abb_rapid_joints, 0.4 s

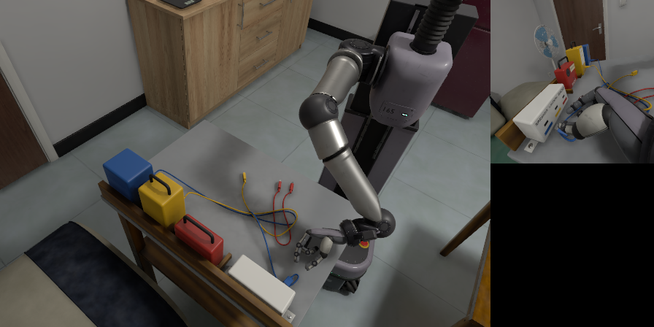R joints 92 13 54 83 47 102 30, 593 -123 74, 85 -24 -47, -30 -95 -4, 8, tips 13 25 104, 13 54 106, 5 37 62, -8 34 55. Torso joints 707. Base. Camera 992 -169 788, -65 -20 -73, -36 93 7
MoveAbsJ [92.3,12.8,54.1,83.5,46.9,101.6,30.5], vmax, fine, tool0;
g_MoveTo 7.8;
Set_thumb [12.7,24.8,104.4];
Set_index [13.0,53.9,105.6];
Set_middle [5.0,36.6,62.4];
Set_ring [-8.3,33.8,55.3];
Set_torso [707.2];
Set_base [0.0,0.0,0.0];

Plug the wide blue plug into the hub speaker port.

MoveAbsJ [88.3,9.3,53.1,74.7,48.6,100.9,26.5], vmax, fine, tool0;
g_MoveTo 13.4;
Set_thumb [12.7,20.8,104.4];
Set_index [13.0,57.9,105.6];
Set_middle [5.3,36.3,63.0];
Set_ring [-8.3,33.8,55.4];
Set_base [0.0,0.1,0.0];
